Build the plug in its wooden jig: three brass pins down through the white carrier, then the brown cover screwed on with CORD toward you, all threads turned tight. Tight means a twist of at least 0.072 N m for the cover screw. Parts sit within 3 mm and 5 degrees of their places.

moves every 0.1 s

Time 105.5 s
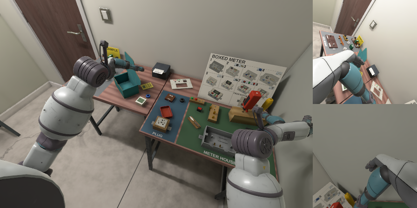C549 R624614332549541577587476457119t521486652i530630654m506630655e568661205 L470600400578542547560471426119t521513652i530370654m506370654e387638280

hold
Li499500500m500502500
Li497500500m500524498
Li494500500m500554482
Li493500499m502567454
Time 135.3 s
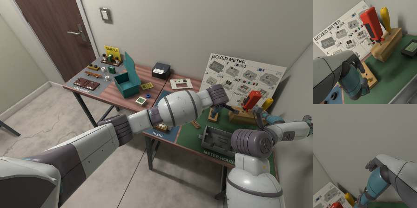C549 R624614332549541577587476457119t521486652i530630654m506630655e568661205 L585664378500600500442500419007t524462633i526422636m509446593e459625323

hold
hold
hold
hold
L500509501
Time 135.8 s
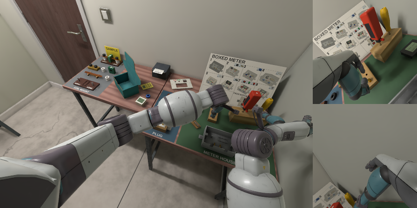C549 R624614332549541577587476457119t521486652i530630654m506630655e568661205 L585664378500600500442500419007t524462633i526422636m509446593e459625323

L500518501
L500524500
L500522499e499505496
L500518499
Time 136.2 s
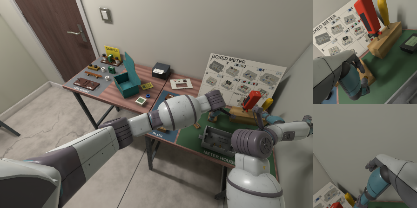C549 R624614332549541577587476457119t521486652i530630654m506630655e568661205 L585673378500600500442500419007t524462633i526422636m509446593e459627321

L499512500
L500505501
hold
L500500500
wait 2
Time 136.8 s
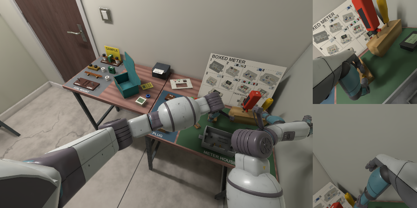C549 R624614332549541577587476457119t521486652i530630654m506630655e568661205 L585675378500600500442500419007t524462633i526422636m509446593e459627321

hold
Lt500496500i500504500
Lt500494500i500505500
Li501505500
Li501505500
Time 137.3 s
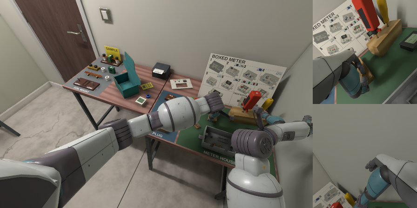C549 R624614332549541577587476457119t521486652i530630654m506630655e568661205 L585675378500600500442500419000t524457633i527426636m509446593e459627321

Lt500503500i500502500
Lt500500499i500502499m500500499
Lt501496497i501504497m500500496
Lt501493497i501505497
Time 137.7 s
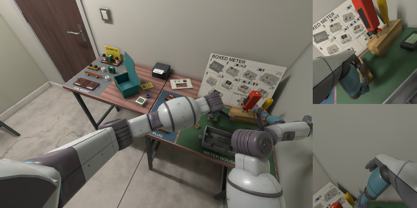C549 R624614332549541577587476457119t521486652i530630654m506630655e568661205 L585675378500600500442500419000t524458633i527428635m509446592e459627321

Lm500500496
Lt501494498i501506498m500500496
Lm500500496
Lm500500496
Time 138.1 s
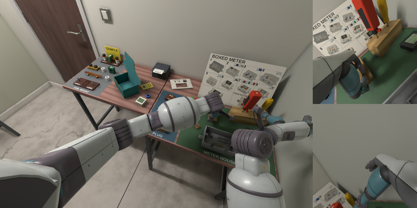C549 R624613332549541577587476457119t521486652i530630654m506630655e568661205 L585675378500600500442500419000t524456633i528429635m509446586e459627321

Lt501494498m500500496
L500496500
L500489500m500500496
L500482500
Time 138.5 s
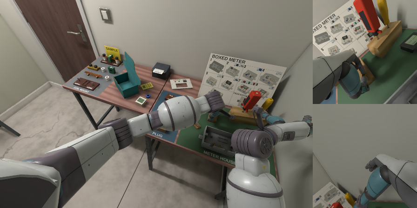C549 R624613332549541577587476457119t521486652i530630654m506630655e568661205 L585672378500600500442500419000t524456633i528429635m509446581e459627321

L500479500
L496476499500498500500m500499498
L488471498500497500500
L474473496500494500500e479498505
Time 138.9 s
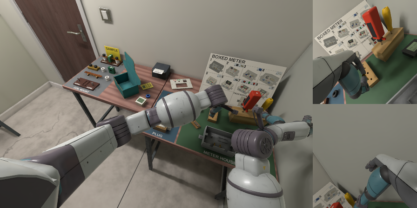C549 R624614332549541577587476457119t521486652i530630654m506630655e568661205 L581661377500600501444501417000t524456633i528429635m509445579e457626323

L457483494499490500500e467504499
L446495492499487501500e459510492
L442498492499486501500e458511488
L443498492500486501500e458509487
